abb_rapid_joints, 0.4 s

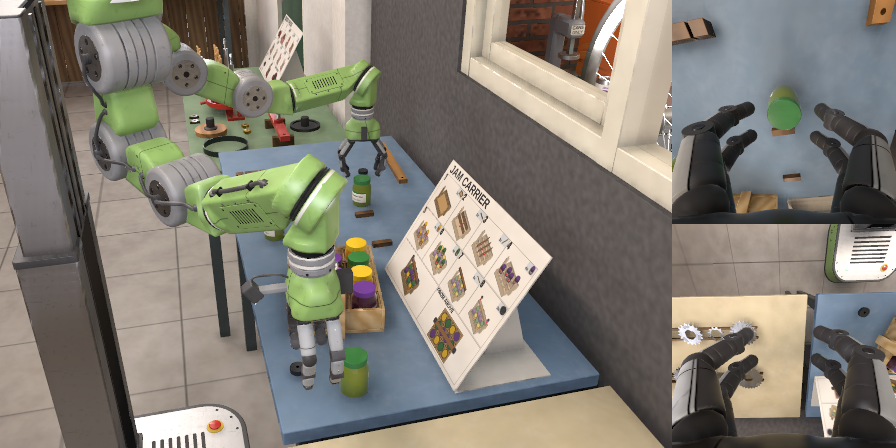R joints 60 -12 82 45 116 153 -35, 296 -569 240, 0 0 -100, 0 100 0, 66, tips 18 -41 147, 18 41 147, -18 41 147, -18 -41 147. L joints 13 31 20 45 141 117 -62, 617 315 105, 0 0 -100, 98 -18 0, 66, tips 19 41 146, 18 -41 146, -18 -41 147, -18 41 146. Torso joints 800. Base. Camera 157 -1266 841, 21 85 -48, 97 -24 -1
T_ROB_R: MoveAbsJ [60.2,-11.9,81.7,45.1,115.8,153.1,-34.6], vmax, fine, tool0;
T_ROB_R: g_MoveTo 66.0;
T_ROB_R: Set_thumb [18.4,-41.2,146.6];
T_ROB_R: Set_index [18.4,40.9,146.9];
T_ROB_R: Set_middle [-18.4,40.9,146.9];
T_ROB_R: Set_ring [-18.4,-40.8,146.9];
T_ROB_L: MoveAbsJ [12.5,31.2,19.7,44.7,140.8,117.4,-62.1], vmax, fine, tool0;
T_ROB_L: g_MoveTo 66.1;
T_ROB_L: Set_thumb [18.9,41.3,146.4];
T_ROB_L: Set_index [18.4,-40.8,146.4];
T_ROB_L: Set_middle [-18.4,-40.8,146.6];
T_ROB_L: Set_ring [-18.4,40.9,146.3];
Set_torso [799.8];
Set_base [0.0,0.0,0.0];

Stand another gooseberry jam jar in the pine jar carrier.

T_ROB_R: MoveAbsJ [60.2,-11.9,81.6,45.1,115.8,153.1,-34.6], vmax, fine, tool0;
T_ROB_R: Set_thumb [18.4,-40.8,147.1];
T_ROB_R: Set_index [18.4,41.1,147.0];
T_ROB_R: Set_middle [-18.4,41.1,147.0];
T_ROB_R: Set_ring [-18.4,-41.0,147.0];
T_ROB_L: MoveAbsJ [12.4,32.7,16.6,43.4,143.1,113.0,-59.6], vmax, fine, tool0;
T_ROB_L: g_MoveTo 48.4;
T_ROB_L: Set_thumb [18.9,30.6,146.4];
T_ROB_L: Set_index [18.4,-30.7,146.4];
T_ROB_L: Set_middle [-18.4,-30.6,146.6];
T_ROB_L: Set_ring [-18.4,30.7,146.3];
